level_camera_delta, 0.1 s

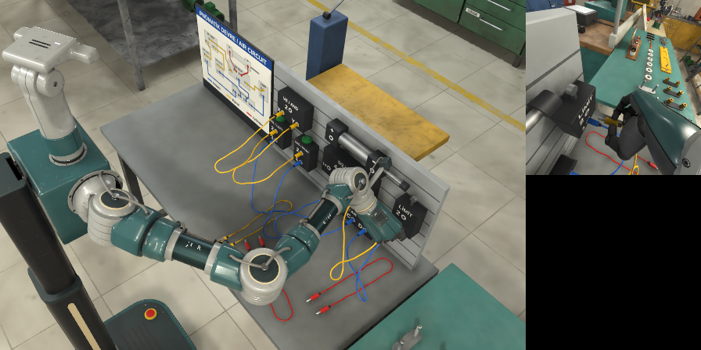R 333 1059 759, 27 91 31, 62 8 -78, 1, tips 18 35 106, 19 56 108, 7 46 63, -11 44 55, -22 42 50. Base. Camera 1277, 0 74 67, 100 0 0

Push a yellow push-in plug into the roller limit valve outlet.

R504499503499501501499t501509495i501491494m500500500r500500500l500500500 B500500500
